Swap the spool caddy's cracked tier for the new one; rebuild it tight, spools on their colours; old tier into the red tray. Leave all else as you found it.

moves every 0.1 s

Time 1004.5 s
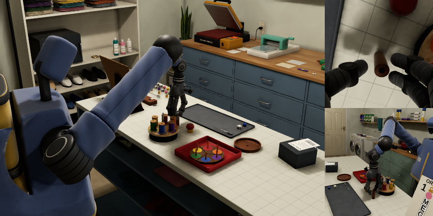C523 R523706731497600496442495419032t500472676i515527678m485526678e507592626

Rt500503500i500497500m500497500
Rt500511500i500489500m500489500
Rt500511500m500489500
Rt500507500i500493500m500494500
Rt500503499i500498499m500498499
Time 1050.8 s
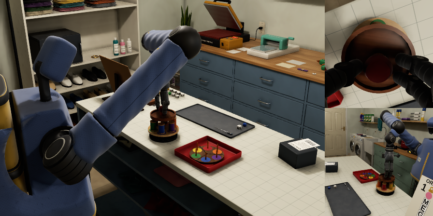C523 R503684699500600500465500594046t500465677i515534678m485533678e522577592

R499499500500451500500
R498499500500450500500
R498499500500449500500e486485499
R499499501500449500500
R499498501500448500500e484484500
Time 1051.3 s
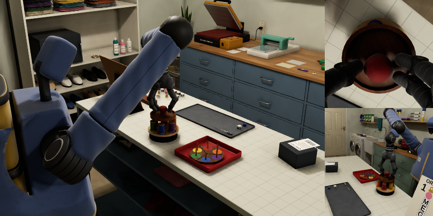C523 R503684699500600500404500528046t500465677i515534678m485533678e514568592

R499499501500448501500
R499499500500449501500e482484500
R499499500500449500500
R498498500501447500500
R498499500500446501500e480486501
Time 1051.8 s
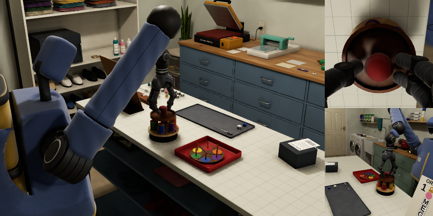C523 R503684699500600500423500436046t500465677i515534678m485533678e504559592

R500499500500446500500
R499499501500447500500
R499499501500447500500e478486504
R499499500500446501500
R499498500500446501500e476487504
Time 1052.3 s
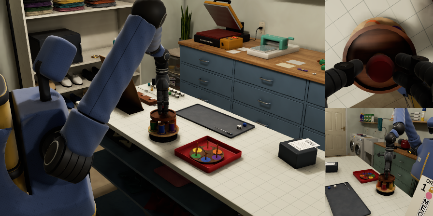C523 R503683699500600499513499401046t500465677i515534678m485533678e491551593

R499499500501446501500
R499499500501446500500
R499499500500445500500e473491508
R498499501500444500500
R499498501500448501500
